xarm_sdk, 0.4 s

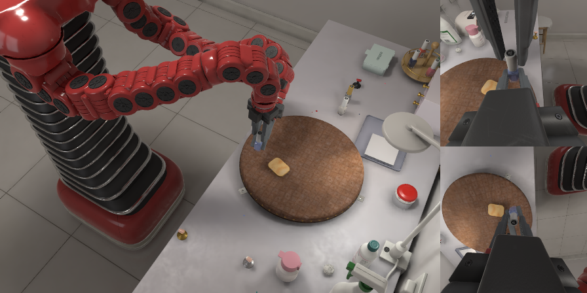R 657 73 147, 0 0 -100, -97 26 0, 25. L 657 76 90, 15 -83 -54, -98 -18 0, 21. Camera 941 -618 1129, -30 49 -82, 85 52 0
right.set_servo_cartesian([656.9, 72.6, 146.6, 180.0, 0.1, -104.8])
right.set_gripper_position(268)
left.set_servo_cartesian([656.7, 75.7, 90.2, -179.9, -57.1, -79.9])
left.set_gripper_position(222)

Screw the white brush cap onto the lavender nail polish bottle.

right.set_servo_cartesian([656.6, 72.6, 146.4, 180.2, 0.0, -46.5])
left.set_servo_cartesian([656.6, 75.8, 90.3, -179.9, -57.1, -79.9])
left.set_gripper_position(138)
